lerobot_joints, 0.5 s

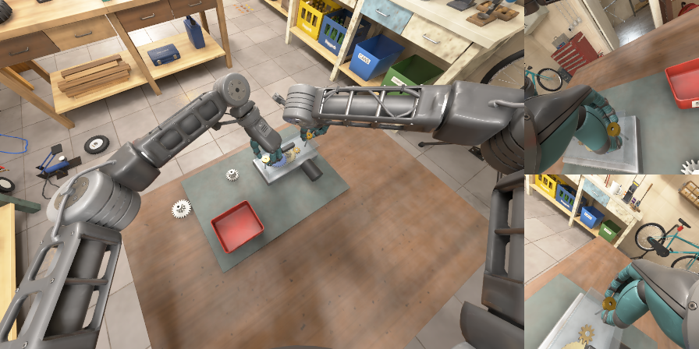R joints 111 32 -120 96 75 -89 124, 588 -220 107, 0 1 -100, 47 -88 -1, 21, tips 15 28 124, 24 64 126, 6 64 125, -10 41 66. L joints 79 11 -77 66 112 -86 -75, 516 -57 109, -1 -1 -100, 63 78 -1, 23, tips 15 -27 124, 24 -65 125, 7 -65 125, -10 -41 66. Torso joints 373. Base. Head -8 64. Camera 222 -8 597, 44 -6 -90, -13 -99 0
{"right_j1.pos": 110.8, "right_j2.pos": 32.1, "right_j3.pos": -120.5, "right_j4.pos": 96.1, "right_j5.pos": 74.6, "right_j6.pos": -89.1, "right_j7.pos": 124.3, "right_grip.pos": 22, "right_thumb_x.pos": 15.1, "right_thumb_y.pos": 27.9, "right_thumb_z.pos": 124.2, "right_index_x.pos": 23.6, "right_index_y.pos": 64.3, "right_index_z.pos": 125.6, "right_middle_x.pos": 6.4, "right_middle_y.pos": 64.2, "right_middle_z.pos": 125.3, "right_ring_x.pos": -10.0, "right_ring_y.pos": 40.5, "right_ring_z.pos": 66.0, "left_j1.pos": 79.4, "left_j2.pos": 10.5, "left_j3.pos": -76.6, "left_j4.pos": 65.6, "left_j5.pos": 112.1, "left_j6.pos": -86.1, "left_j7.pos": -74.9, "left_grip.pos": 24, "left_thumb_x.pos": 15.3, "left_thumb_y.pos": -27.1, "left_thumb_z.pos": 124.2, "left_index_x.pos": 23.6, "left_index_y.pos": -65.0, "left_index_z.pos": 125.1, "left_middle_x.pos": 6.7, "left_middle_y.pos": -64.9, "left_middle_z.pos": 125.4, "left_ring_x.pos": -9.9, "left_ring_y.pos": -40.5, "left_ring_z.pos": 66.0, "t1.pos": 373.4, "forward.pos": 0.0, "left.pos": 0.0, "turn_left.pos": 0.0, "pan.pos": -7.7, "tilt.pos": 63.7}

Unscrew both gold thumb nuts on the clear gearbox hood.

{"right_j1.pos": 109.8, "right_j2.pos": 29.2, "right_j3.pos": -120.0, "right_j4.pos": 92.0, "right_j5.pos": 78.3, "right_j6.pos": -93.5, "right_j7.pos": 130.6, "right_grip.pos": 2, "right_thumb_x.pos": 16.5, "right_thumb_y.pos": 42.6, "right_thumb_z.pos": 120.5, "right_index_x.pos": 22.7, "right_index_y.pos": 56.2, "right_index_z.pos": 123.4, "right_middle_x.pos": 5.5, "right_middle_y.pos": 56.9, "right_middle_z.pos": 122.5, "right_ring_x.pos": -10.0, "right_ring_y.pos": 40.5, "right_ring_z.pos": 63.0, "left_j1.pos": 79.9, "left_j2.pos": 6.6, "left_j3.pos": -76.0, "left_j4.pos": 59.8, "left_j5.pos": 112.2, "left_j6.pos": -92.9, "left_j7.pos": -84.0, "left_grip.pos": 3, "left_thumb_x.pos": 15.4, "left_thumb_y.pos": -37.3, "left_thumb_z.pos": 122.4, "left_index_x.pos": 22.6, "left_index_y.pos": -60.2, "left_index_z.pos": 124.2, "left_middle_x.pos": 6.2, "left_middle_y.pos": -58.2, "left_middle_z.pos": 123.6, "left_ring_x.pos": -9.9, "left_ring_y.pos": -40.6, "left_ring_z.pos": 63.0, "t1.pos": 372.9, "forward.pos": 0.0, "left.pos": 0.0, "turn_left.pos": 0.0, "pan.pos": -7.7, "tilt.pos": 63.7}
